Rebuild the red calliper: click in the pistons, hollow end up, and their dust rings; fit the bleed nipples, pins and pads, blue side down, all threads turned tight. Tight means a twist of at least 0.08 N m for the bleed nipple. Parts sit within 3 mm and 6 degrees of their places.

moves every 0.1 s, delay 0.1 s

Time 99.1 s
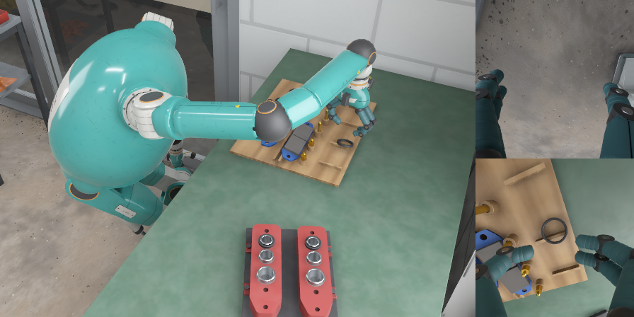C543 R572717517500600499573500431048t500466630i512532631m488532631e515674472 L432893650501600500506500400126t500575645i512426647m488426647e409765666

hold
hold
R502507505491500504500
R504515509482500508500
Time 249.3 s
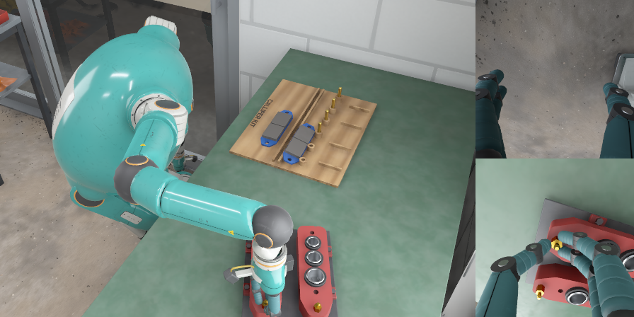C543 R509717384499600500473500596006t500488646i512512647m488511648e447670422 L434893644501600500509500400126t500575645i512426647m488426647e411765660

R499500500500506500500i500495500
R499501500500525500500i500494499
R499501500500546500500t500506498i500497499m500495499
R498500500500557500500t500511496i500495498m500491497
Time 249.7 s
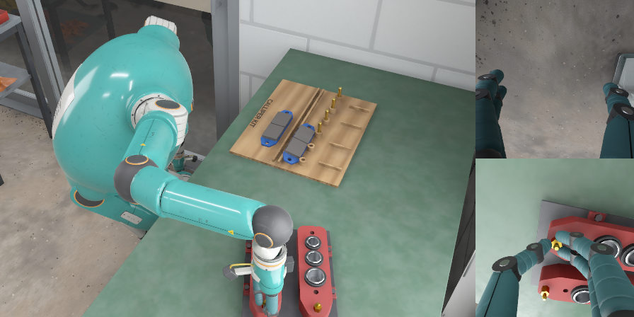C543 R509717384499600500489500599005t500487646i512509647m488511647e447670423 L434893644501600500509500400126t500575645i512426647m488426647e411765660

R498500500500559500500t500515493i500493496m500488495
R499500500500559500500t500515493i500491495m500488495e498499501
R499500501500559499500
R499500501500559499500t500513494i500492496
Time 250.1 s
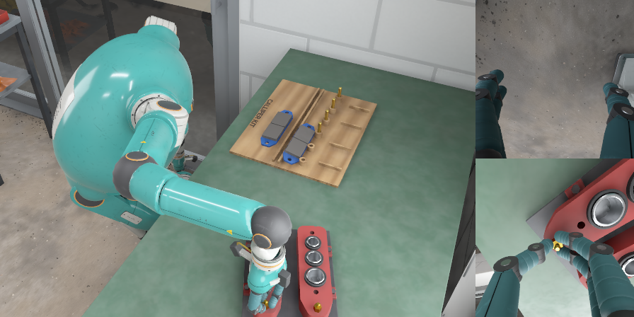C543 R508718384499600501568500574001t500490646i512508646m488510647e446668423 L434893644501600500509500400126t500575645i512426647m488426647e411765660

R499500501500560500500t500512494i500493497
R499500501500560500500t500513494i500492497m500488495
R500499501500559500500
R500500501500559500500
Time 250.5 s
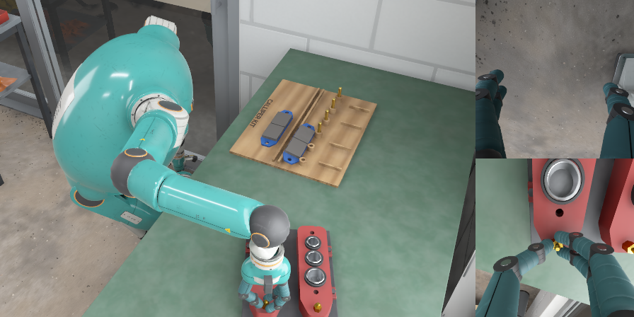C543 R508718384500600500600500495001t500490645i512508646m488509647e446666424 L434893644501600500509500400126t500575645i512426647m488426647e411765660

R500500501500560500500e500498501
R500500501500560500500
R501500501500559500500
R501500500500559500500
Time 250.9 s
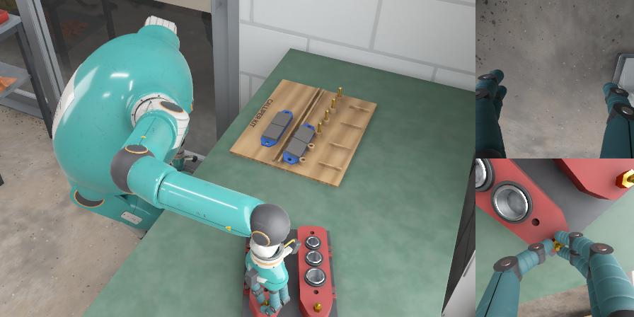C543 R509718385500600500560500420001t500490645i512508646m488509647e446665425 L434893644501600500509500400126t500575645i512426647m488426647e411765660

R500500500500559499500
R500500500500559499500
R500500499501559500500
R500500499501560500500
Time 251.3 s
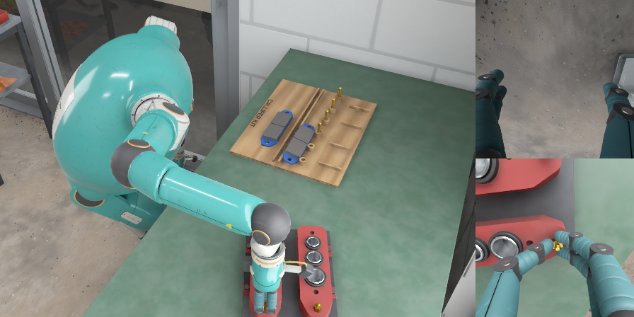C543 R509718385501600500478500402001t500490645i512508646m488509647e446662426 L434893644501600500509500400126t500575645i512426647m488426647e411765660

R500500499500560500500e502497501
R500500499500559500500
R499500499500559500500
R499500499500560500500
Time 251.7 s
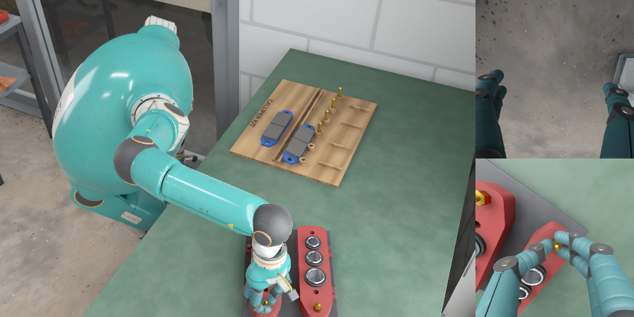C543 R510718385501600500411500455001t500490646i512507646m488509647e448661427 L434893644501600500509500400126t500575645i512426647m488426647e411765660

R499500499500556500500
R499500499500535500500
R499500500500513500500
hold
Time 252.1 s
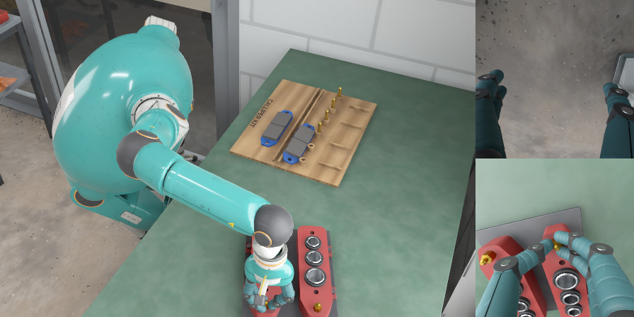C543 R510718384500600499403500526001t500490646i512507646m488509647e449658428 L434893644501600500509500400126t500575645i512426647m488426647e411765660

hold
R499499500500497500500t500510495i500495497m500491496
R499499500500495500500t500503499i500498499m500497499
R499499500500495500500t500499500i500501500m500501500
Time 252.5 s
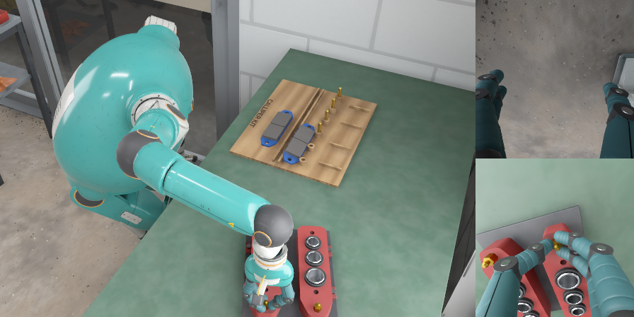C543 R510718384500600499404500527001t500489646i512507646m488509647e449658428 L434893644501600500509500400126t500575645i512426647m488426647e411765660

R499499500500493500500t500498500i500502500m500502500
R499499501500475500500t500497500i500503500m500504500
R499499501500454500500t500497500i500504500m500505500
R499500501500444500500t500493499i500510500m500509500
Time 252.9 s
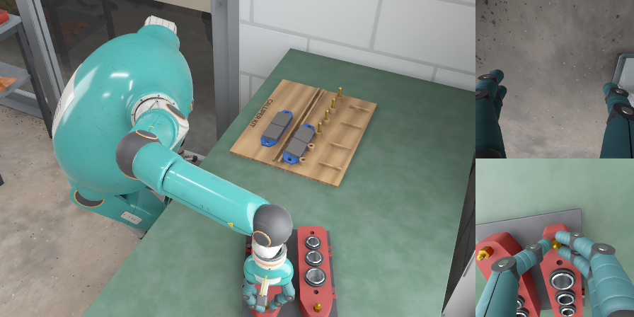C543 R509717384500600499400500508007t500486646i512510646m488511647e449658428 L434893644501600500509500400126t500575645i512426647m488426647e411765660

R500501501500442501500t500493499i500508500m500507500
R500500501500442501500t500496499m500504499e497509496
R500500501500441500500t500499500m500501500
R499500501500441500500t500501500
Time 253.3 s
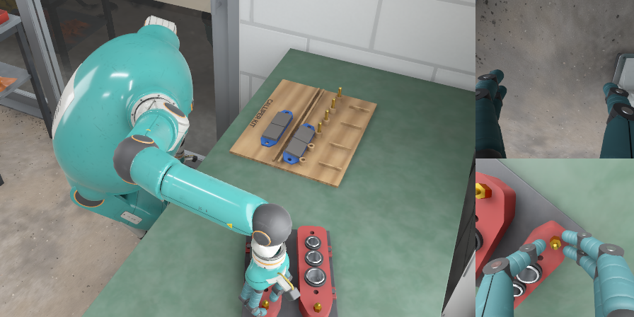C543 R509717385500600500427500431022t500479645i512518646m488519647e447661426 L434893644501600500509500400126t500575645i512426647m488426647e411765660

R499500501500442500500
R499500501500442500500
R499500500500442501500
R499500499500442501500
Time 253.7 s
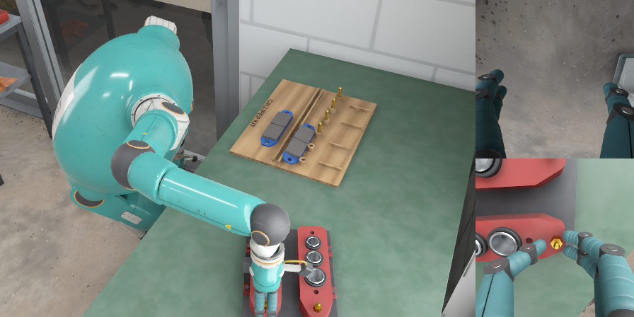C543 R509717385501600500505500400021t500480645i512519646m488519647e446663425 L434893644501600500509500400126t500575645i512426647m488426647e411765660

R500500499500442500500
R499500499500442500500e498507497
R499500499500441500500
R500500499500441500500
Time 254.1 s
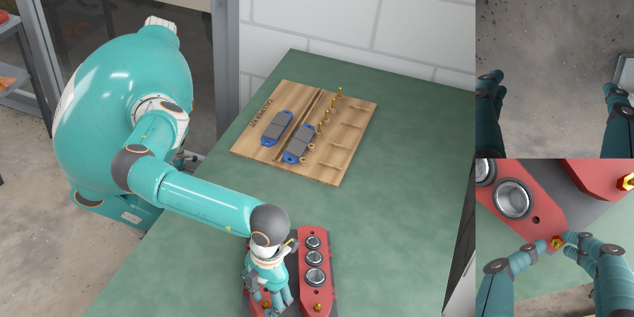C543 R508717385500600500579500438021t500480645i512519646m488519647e446665424 L434893644501600500509500400126t500575645i512426647m488426647e411765660

R500500499500442500500
R500500499500442500500
R500500499500442500500
R500500500499442501500
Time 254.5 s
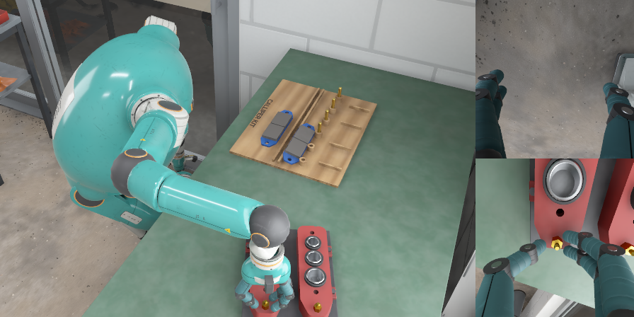C543 R508717384500600501598500520021t500480645i512519646m488519647e446667424 L434893644501600500509500400126t500575645i512426647m488426647e411765660

R500500502499442500500e498506498
R498500502500442500500
R496501501500445500500
R497501500500465501500
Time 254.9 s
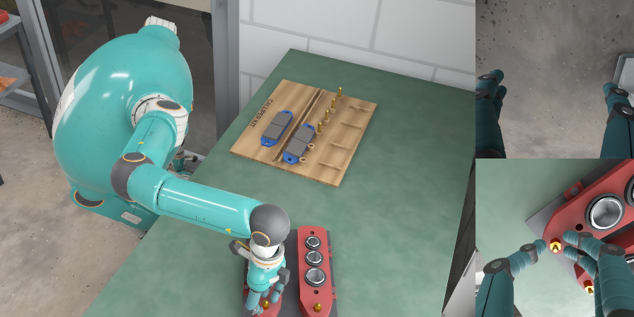C543 R508717385500600500549500587021t500480645i512519646m488519647e445669423 L434893644501600500509500400126t500575645i512426647m488426647e411765660

hold
R500500500500498500500
hold
hold
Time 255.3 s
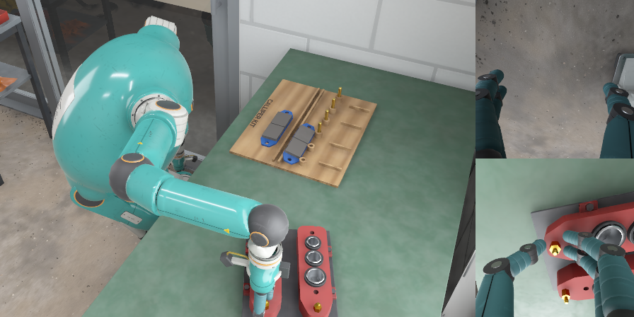C543 R507718385499600500520500598021t500480645i512519646m488519647e445669423 L434893644501600500509500400126t500575645i512426647m488426647e411765660

R501500499500502500500t500504500i500496500m500495500
R501500499500504499500m500494500
Rt500505500i500496500m500494500
R500500500500502500500t500504500i500495500m500494499
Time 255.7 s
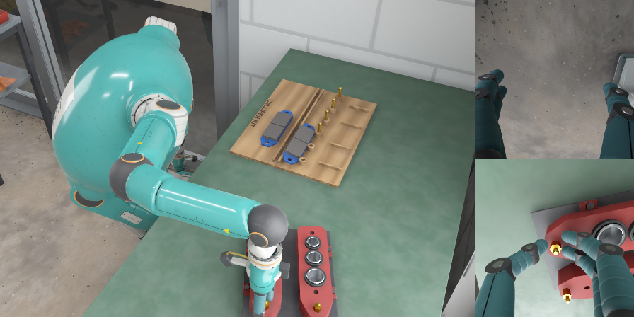C543 R507718384500600500522500597016t500483645i512516646m488516647e444669423 L434893644501600500509500400126t500575645i512426647m488426647e411765660

R500500500t500504500m500499499
R500500500500501500500t500504500i500495500
R499500500500502500500t500505500i500495500
Rt500499500i500495500
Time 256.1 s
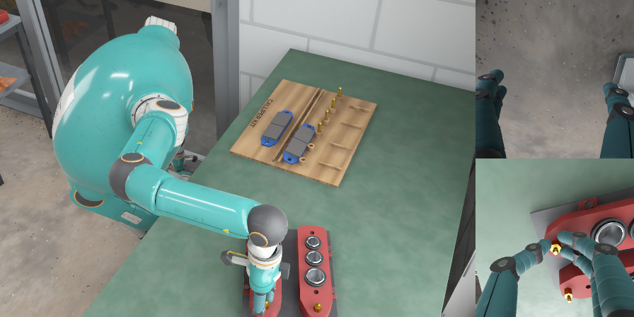C543 R507718384500600500524500597009t500487645i512512646m488514647e444669423 L434893644501600500509500400126t500575645i512426647m488426647e411765660

R500500500500501500500i500495500
R500500500500504500500t500504498i500498499m500497499
R501500501500519500500t500512496i500495497m500493497
R501500502500534500500t500512496i500495497m500492497
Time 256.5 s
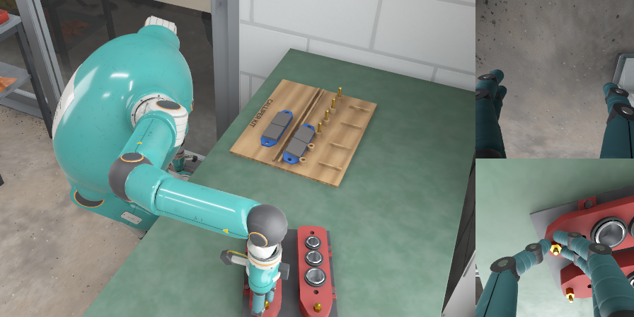C543 R507718384500600500528500596005t500488645i512506646m488514647e444669423 L434893644501600500509500400126t500575645i512426647m488426647e411765660

R502500503500541500500t500508498i500498499m500493498
R502500503500542500500t500507497i500499499m500492497
R503500503500543500500t500509496i500498499m500490497e500500500
R503500502500543499500t500511495i500497499m500489496
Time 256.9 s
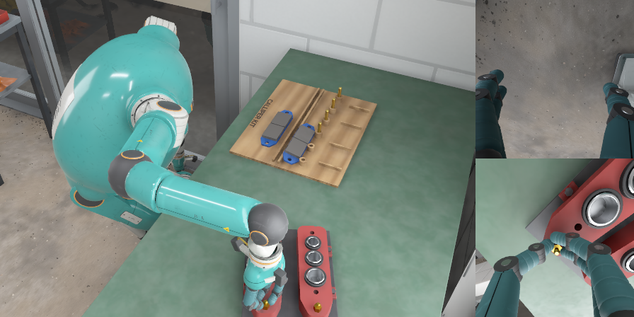C543 R507718385500600500574500567001t500490645i512503644m488514646e444667424 L434893644501600500509500400126t500575645i512426647m488426647e411765660

R504500502500543499500t500513493i500496498m500488495
R504500501500543500500t500514493i500495498m500487495
R504500500500543500500t500516492i500495497m500485494
R504500500500543499500
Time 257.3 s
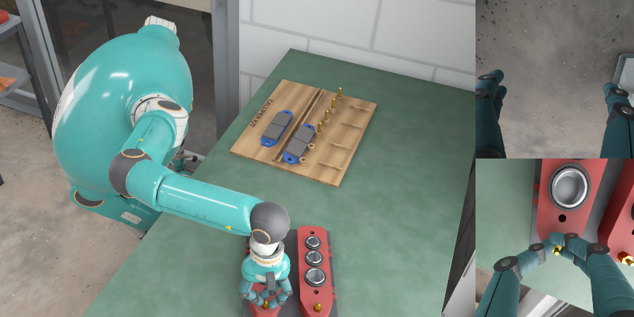C543 R508718386499600500600501509000t500491645i512500643m488514646e445667424 L434893644501600500509500400126t500575645i512426647m488426647e411765660

R504500499500543499500
R504500498500542500500
R504500498500543500500
R504500497499543499500
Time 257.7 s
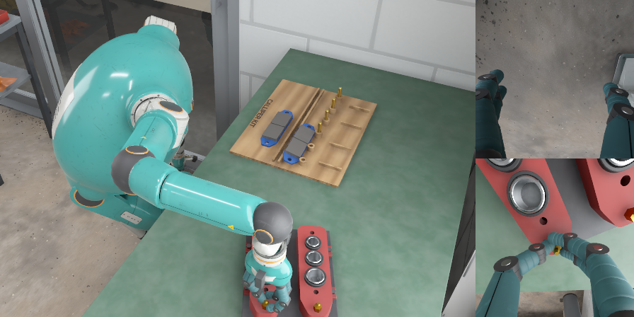C543 R509718386499600500586501449000t500491645i512499642m488514646e447665424 L434893644501600500509500400126t500575645i512426647m488426647e411765660

R503500497499543499500e503501499
R502499496500543499500
R502500496500543500500
R501500495500543500500
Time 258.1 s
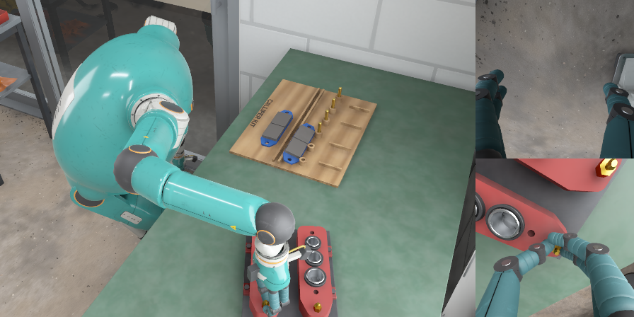C543 R510718385500600500538500408000t500491645i512499642m488514646e448665424 L434893644501600500509500400126t500575645i512426647m488426647e411765660

R501500495500543500500
R500500495499540500500
R500500496499525500500
R499499497500510500500
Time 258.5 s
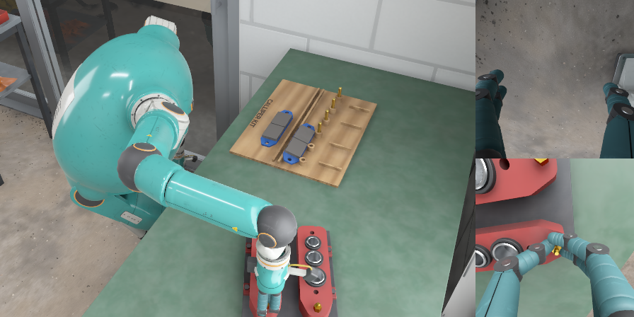C543 R511718384500600501478500402000t500491645i512499642m488514646e449664425 L434893644501600500509500400126t500575645i512426647m488426647e411765660

hold
hold
R499500498499506500500t500517491i500495498m500484493
R499500498499513500500t500518490
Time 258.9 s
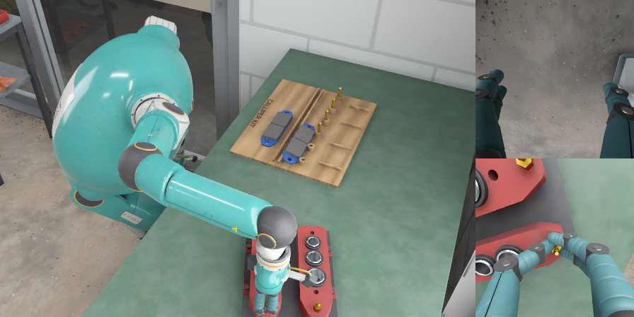C543 R511718384500600501469501405000t500491645i512499642m488514646e449664425 L434893644501600500509500400126t500575645i512426647m488426647e411765660

R499499497499516500500t500519490i500494497m500482492
R499499497500517500500i500494497
R498500497500517500500
R498500497500517500500
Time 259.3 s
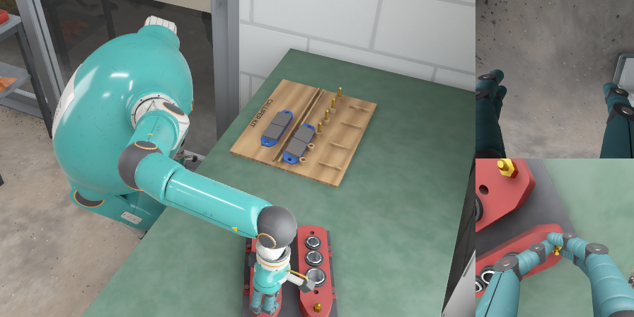C543 R511718384500600501449500414000t500491645i512498642m488514646e450663425 L434893644501600500509500400126t500575645i512426647m488426647e411765660

R498499498499517500500
R498500498499517500500
R498500498500517500500
R498499497500516500500
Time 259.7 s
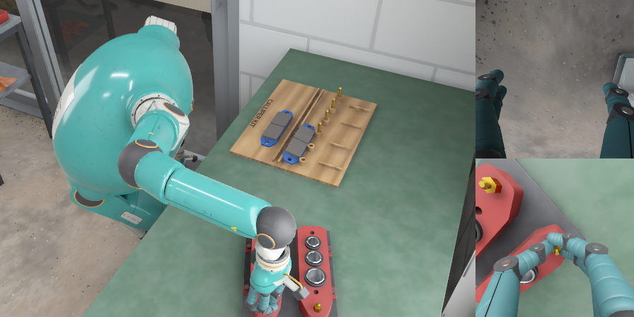C543 R511718384500600500429500429000t500491645i512498642m488514646e449662426 L434893644501600500509500400126t500575645i512426647m488426647e411765660

R498500498500512500500
R498500498500508500500
R500500500500497500500
hold
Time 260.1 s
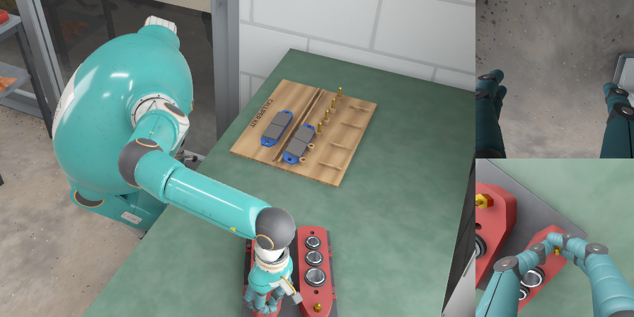C543 R511718383500600501418501443000t500491645i512498642m488514647e450662426 L434893644501600500509500400126t500575645i512426647m488426647e411765660

hold
hold
hold
R499500499500505500500
R499500499500509500500
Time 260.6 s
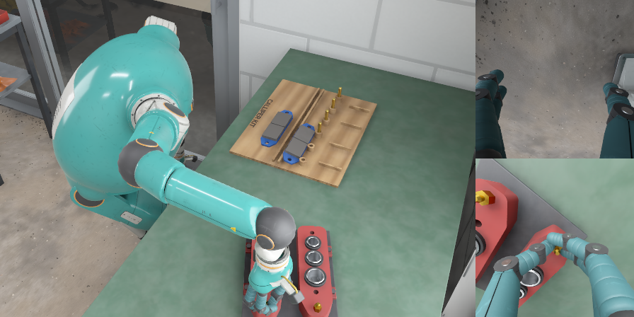C543 R511718383500600501421501439000t500492645i512498642m488514647e450662426 L434893644501600500509500400126t500575645i512426647m488426647e411765660

R499500499499510501500
R499500499499509500500
R499500499500506500500
hold
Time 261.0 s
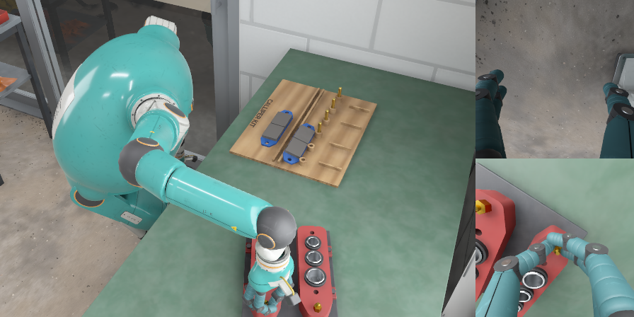C543 R511718383500600500414500449000t500492645i512498642m488515647e450662426 L434893644501600500509500400126t500575645i512426647m488426647e411765660

hold
R499499500t500514493i500496498m500485494
R499498500t500505498i500499499m500495498
R499497500t500499500i500501500m500501500
R499496500t500498500i500502500m500502500
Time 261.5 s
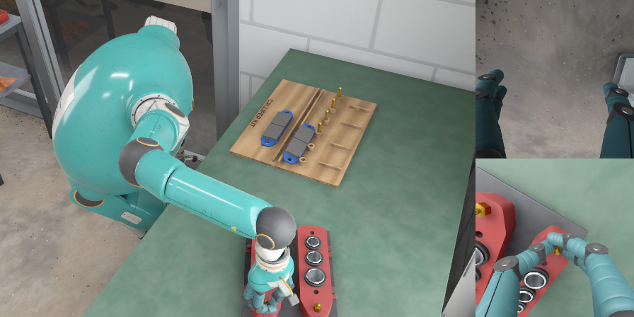C543 R511717383500600500413500451000t500491645i512499642m488515647e450662426 L434893644501600500509500400126t500575645i512426647m488426647e411765660

R499493500t500497500i500503500m500503500
R500489500t500495500i500508501m500505500
R501484500t500491500i500516503m500506500
R501482501t500492500i500515503m500503500
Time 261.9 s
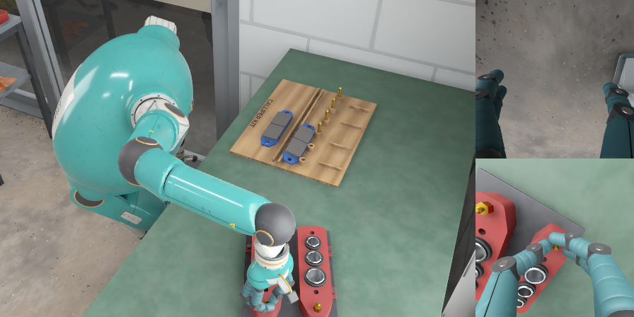C543 R510715383500600500413500451004t500488645i512501642m488518647e450661426 L434893644501600500509500400126t500575645i512426647m488426647e411765660

R502488505500498500500i500512503m500500499
R504495513500494500500m500499500
R509497529500485500500i500504501m500499500
R514496545500477499500
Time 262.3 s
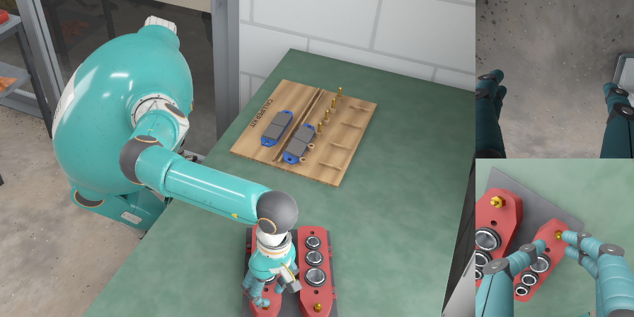C543 R511709386500600500415500448023t500479645i512518646m488521646e450660427 L434893644501600500509500400126t500575645i512426647m488426647e411765660

R517495557501471499500
R519495563501468499500
R519495565501466499500e502504498
R519496565501466499500e509508495
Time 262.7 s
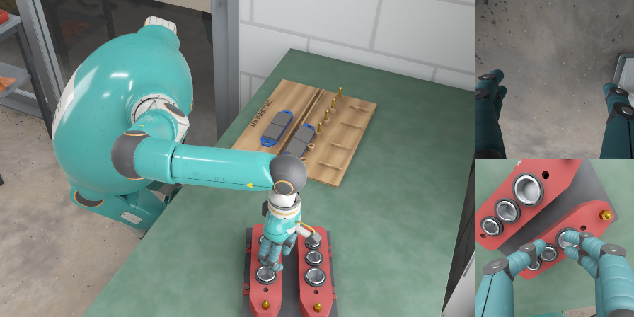C543 R518707408501600500442500419023t500479645i512520646m488520647e447658428 L434893644501600500509500400126t500575645i512426647m488426647e411765660

R520497565501466499500e517510495
R520497565500467499500e525512495
R519498566500467499500e533516495
R520498566501467499500e542521496
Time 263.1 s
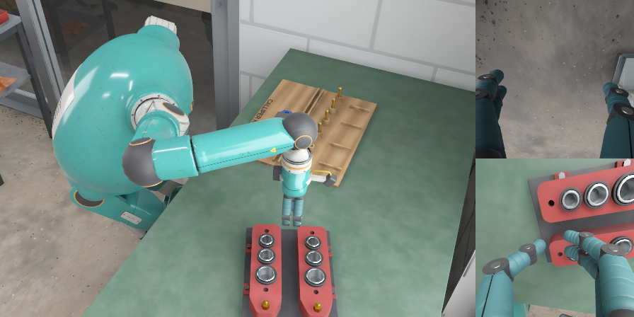C543 R527706436502600500489500401023t500479645i512520646m488520647e453662426 L434893644501600500509500400126t500575645i512426647m488426647e411765660

R520500565501467499500
R519501565500467499500
R519501566500467498500e565533514
R520502566500467498500e561521523
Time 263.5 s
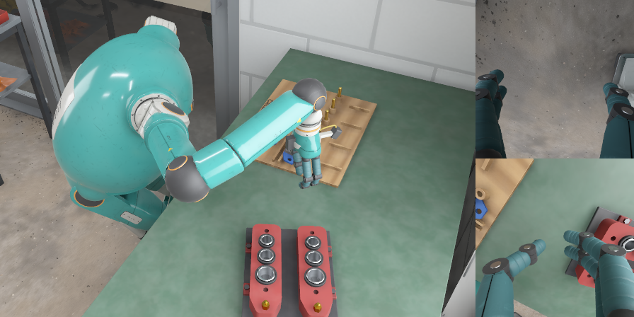C543 R535706464503600501538500407023t500479645i512520646m488520647e475674425 L434893644501600500509500400126t500575645i512426647m488426647e411765660

R519503566499466499500e555508530
R519503566499466499500e547495534
R519504565499467498500e541489537
R519504564499467498500e537487540
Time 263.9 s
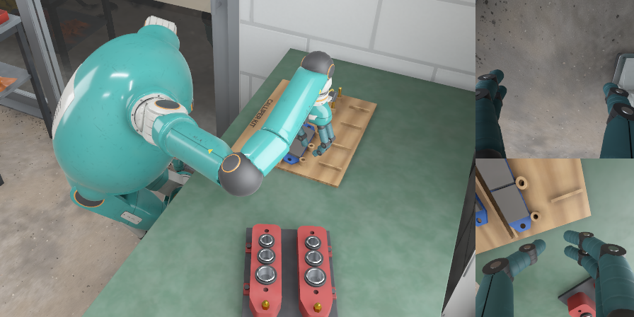C543 R544707492504600502578498437023t500479645i512520646m488520647e500679438 L434893644501600500509500400126t500575645i512426647m488426647e411765660

R518507563499468498500e535491543
R516509558499471498500e531499541
R512513543500478499500e523505532
R508515527500486499500
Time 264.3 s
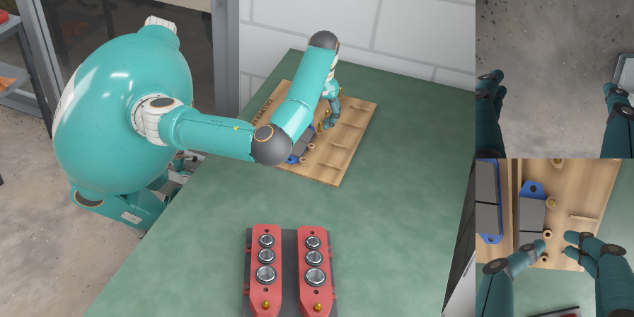C543 R552710519505600502598495480023t500479645i512520646m488520647e515675456 L434893644501600500509500400126t500575645i512426647m488426647e411765660

R504511513500493499500
hold
hold
hold
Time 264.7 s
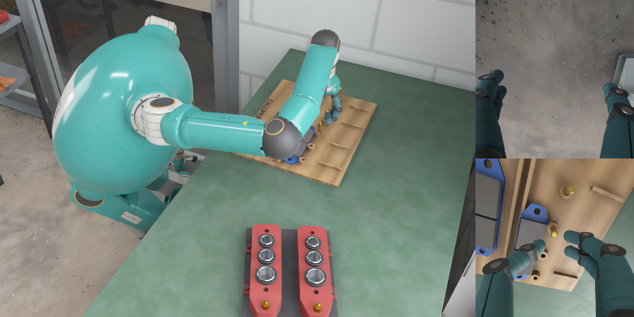C543 R554714526506600502600494493023t500479645i512520646m488520647e519677461 L434893644501600500509500400126t500575645i512426647m488426647e411765660

hold
R500506499501500500500t500504500i500496500m500496500
R501513499i500495500m500495500
R501515500t500504500i500495500m500495500
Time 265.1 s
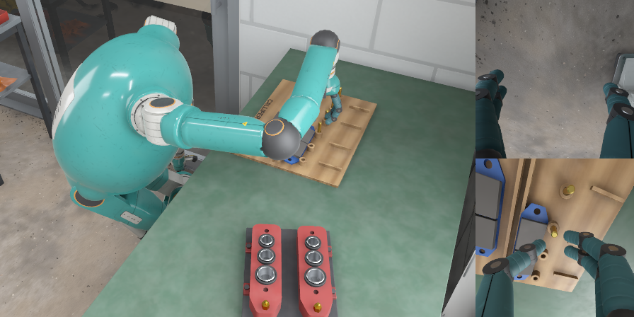C543 R554715526506600503600494493022t500480645i512519647m488520647e519678461 L434893644501600500509500400126t500575645i512426647m488426647e411765660

R501513500t500504500i500495500m500495500
R500509500t500504500i500495500m500495500
R500506500t500504500i500495500m500495500
Rt500504500i500495500m500495500
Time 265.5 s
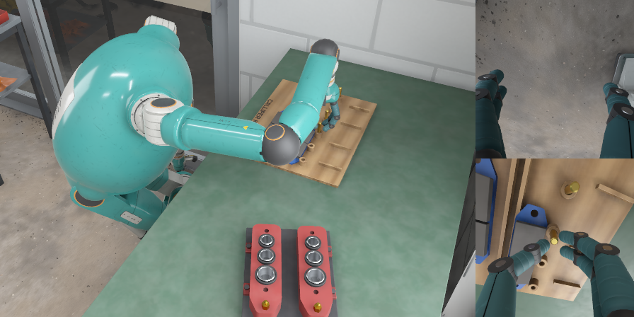C543 R554720526506600503600495493010t500485645i512513647m488513647e519681460 L434893644501600500509500400126t500575645i512426647m488426647e411765660

Rt500504500i500495500m500495500
Rt500499500i500499500m500495500
Rt500501499i500498499m500499499
Rt500505498i500495498m500497498
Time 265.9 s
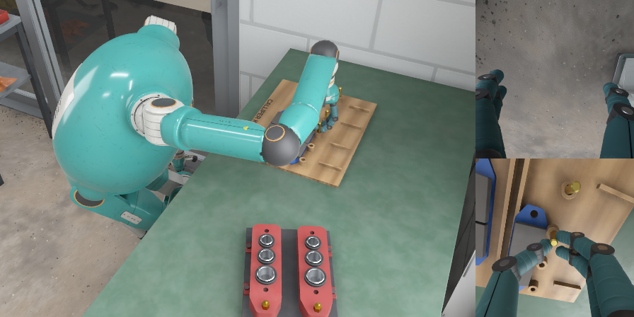C543 R554721526506600503600494493003t500488646i512510647m488508647e519681460 L434893644501600500509500400126t500575645i512426647m488426647e411765660

Rt500510496i500492497m500495497
Rt500512495i500490496m500493497
hold
Rt500509496i500489495
